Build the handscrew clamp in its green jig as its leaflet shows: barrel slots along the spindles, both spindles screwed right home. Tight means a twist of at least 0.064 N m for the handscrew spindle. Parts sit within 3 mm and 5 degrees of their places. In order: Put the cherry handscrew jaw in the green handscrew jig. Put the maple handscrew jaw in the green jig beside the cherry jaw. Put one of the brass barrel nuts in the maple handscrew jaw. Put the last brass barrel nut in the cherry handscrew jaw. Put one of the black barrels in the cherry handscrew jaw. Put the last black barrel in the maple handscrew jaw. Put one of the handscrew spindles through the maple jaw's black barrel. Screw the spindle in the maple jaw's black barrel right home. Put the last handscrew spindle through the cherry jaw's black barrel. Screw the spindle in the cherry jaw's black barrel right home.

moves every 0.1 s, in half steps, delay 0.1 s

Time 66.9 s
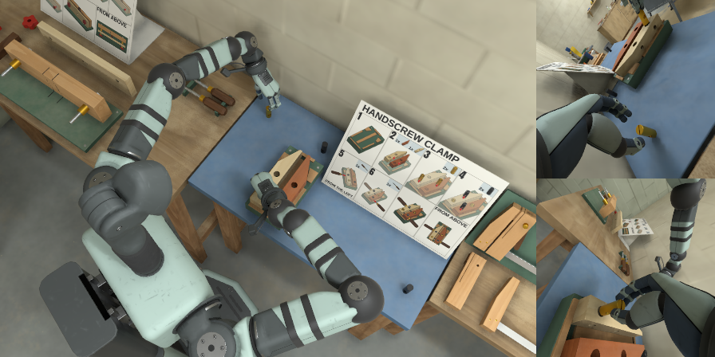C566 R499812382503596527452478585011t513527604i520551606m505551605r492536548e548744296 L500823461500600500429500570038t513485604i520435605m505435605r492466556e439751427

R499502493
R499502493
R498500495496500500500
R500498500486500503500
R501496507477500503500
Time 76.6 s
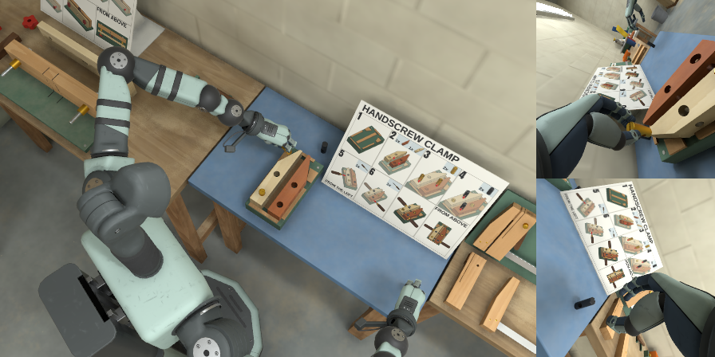C566 R593811311532594514540473588037t513514604i520564605m506565605r492534555e534757225 L515806408532594513408527529012t513473605i520450605m506449605r492464548e418735428

R524538541487506531500e559472581 L521498409482476506500e576478480
R523538538488506529500 L512512436488484503500
R520536535490504528500 L504526465493492501500
R516524529492504523500 L498520488
R509516521494502515500
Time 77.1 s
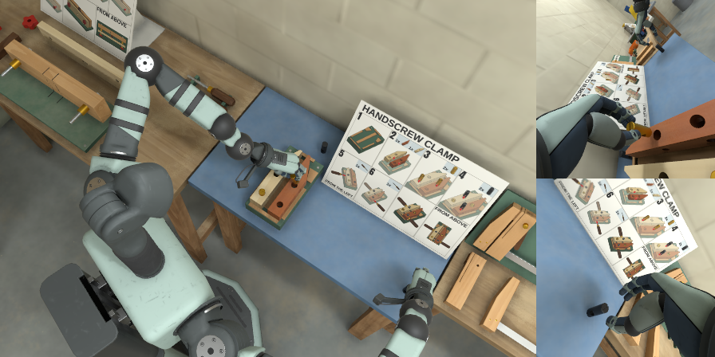C566 R599822320505600502549496587038t513514604i520564605m506565605r492534555e547752246 L519810391527596507404526512012t513473605i520450605m506449605r492464548e431734425

hold
R497500501499500502500
hold
L498498499
R500498500 L500498500500498500500
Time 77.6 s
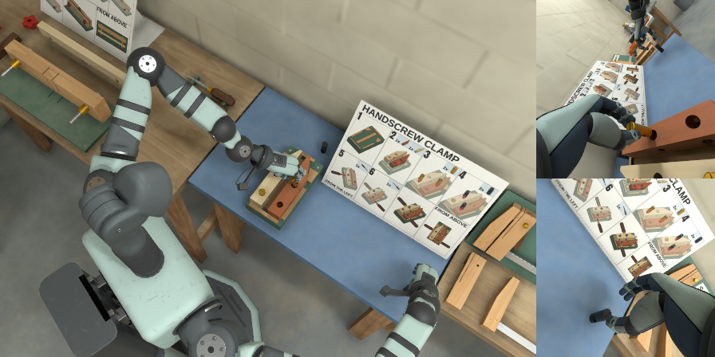C566 R600824322499600500549500587038t513514604i520564605m506565605r492534555e548752249 L519810391527596507404526512012t513473605i520450605m506449605r492464548e431734426

hold
L497498501
L496498500
hold
L496504498504502502500
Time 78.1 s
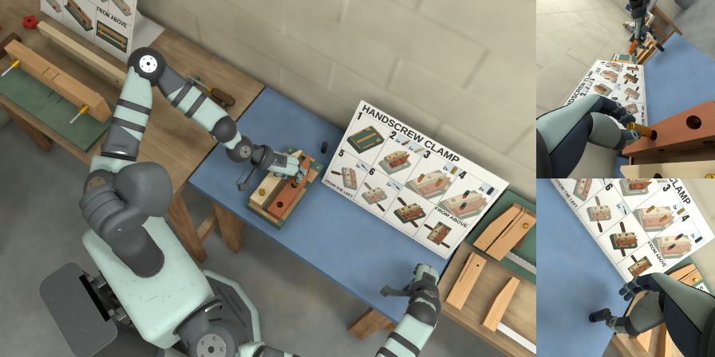C566 R600824322500600500549500587038t513514604i520564605m506565605r492534555e548752249 L519810391527596507404526511012t513473605i520450605m506449605r492464548e432733425

L497508497506504502500
L497508497506504502500
L496506498
L494504500500500500500
L492504499
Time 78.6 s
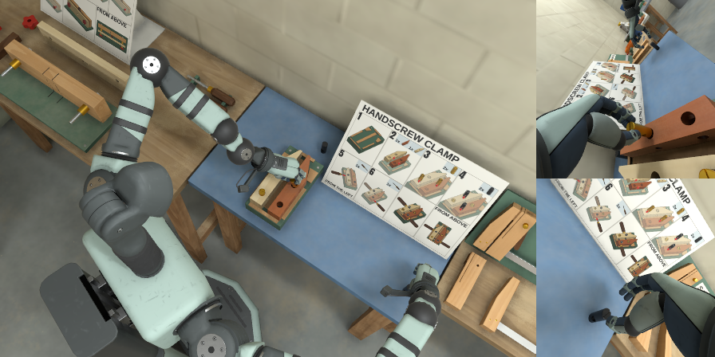C566 R600824322500600500549500587038t513514604i520564605m506565605r492534555e548752249 L519812391525596510404524514012t513473605i520450605m506449605r492464548e433734425

L492502499499500502500
L496500500498500504500
L502498501496500514500
L507498503493500521500
L512496503494500526500
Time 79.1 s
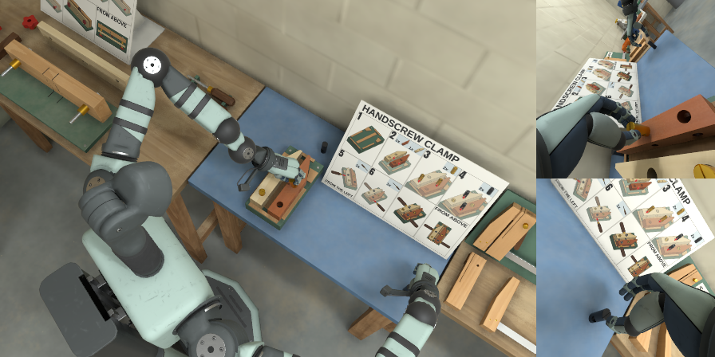C566 R600824322500600500549500587038t513514604i520564605m506565605r492534555e548752249 L519813391517598507402516513012t513473605i520450605m506449605r492464548e436731423

L512498503494500526500
L507502503495500517500
L503504503496500509500
L499502502498500504500
hold
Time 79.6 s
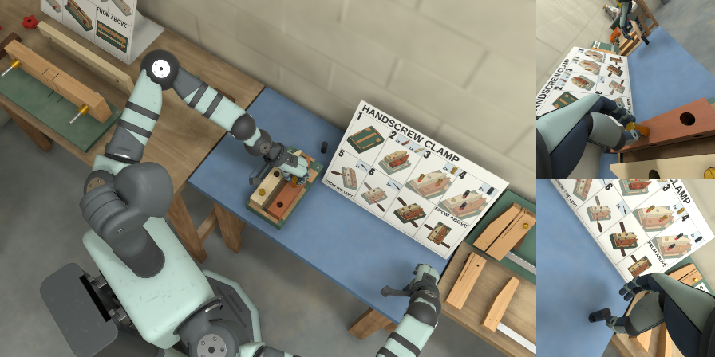C566 R600824322500600500549500587038t513514604i520564605m506565605r492534555e548752249 L521814391503600502401502513012t513473605i520450605m506449605r492464548e441729420

L498498499
hold
hold
hold
hold
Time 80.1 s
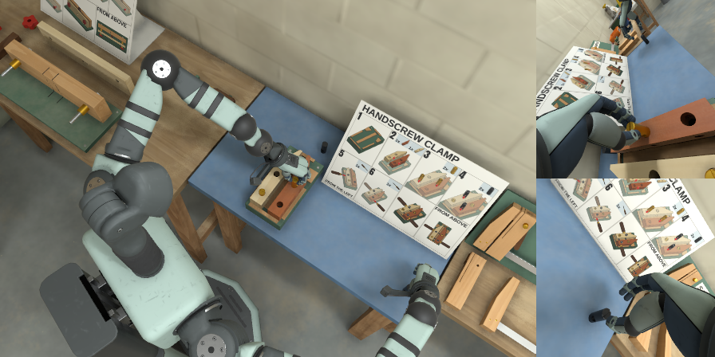C566 R600824322500600500549500587038t513514604i520564605m506565605r492534555e548752249 L521814391503600503401502513012t513473605i520450605m506449605r492464548e441729420

hold
Lt500492498i500503499
L497500503
hold
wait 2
L496510500
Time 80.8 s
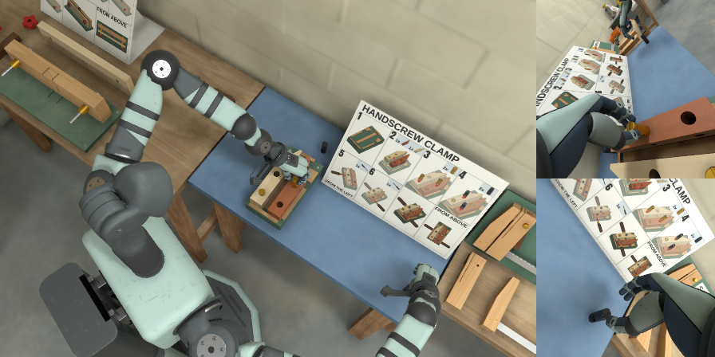C566 R600824322500600500549500587038t513514604i520564605m506565605r492534555e548752249 L521814392503600503401502513012t513473605i520450605m506448605r492464548e441729420

L496522500
L497528501
L497524501
L497520501500502500500
L498514499t501495498m500502499
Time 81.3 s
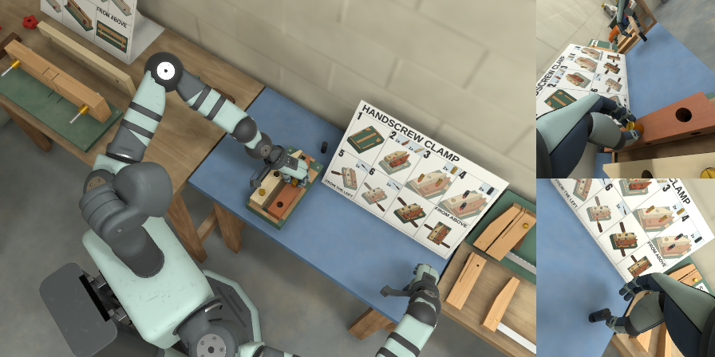C566 R600824322500600500549500587038t513514604i520564605m506565605r492534555e548752249 L521820392503600503401502513011t513473605i520450605m506448605r492464548e443733421

Lt500498500i500501500m500501500
Lt500501500i500499500m500499500
hold
L497500501t500501500i500499500m500499500
Li500499500m500499500
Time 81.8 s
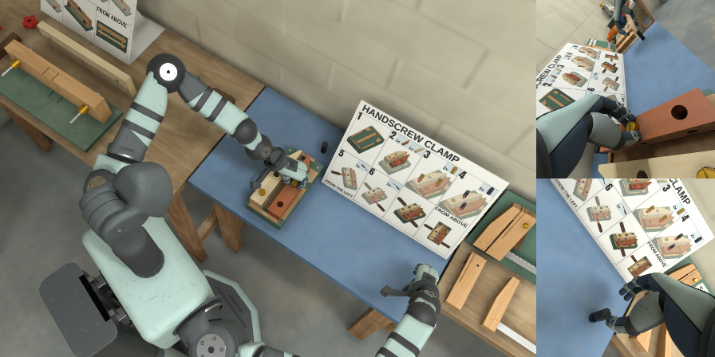C566 R600824322500600500549500587038t513514604i520564605m506565605r492534555e548752249 L521821392503600503401502514014t513475605i521449605m506447606r492464548e443733421

Lt500503500i500497500m500497500
Lt500507500i500493500m500494500r500501502
Lt500510500i500492500m500493500r500501504
Lt500509499r500501505
Lt500507499i499497500r500501505
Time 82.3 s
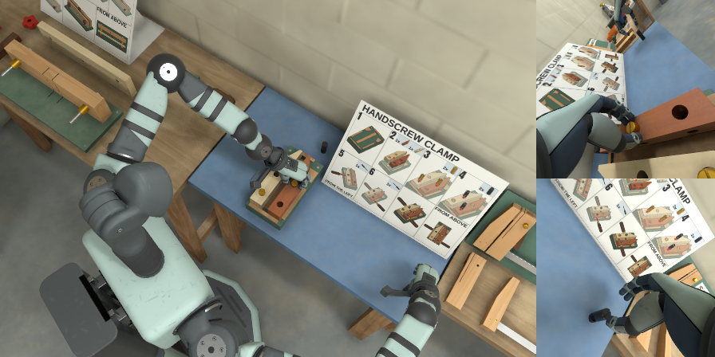C566 R600824322500600500549500587038t513514604i520564605m506565605r492534555e548752249 L521821392503600503401502514028t513481605i521441605m506441606r492465551e443733421

Lt500502500
Lt500498501
Lr500500501
Lt500497500
hold
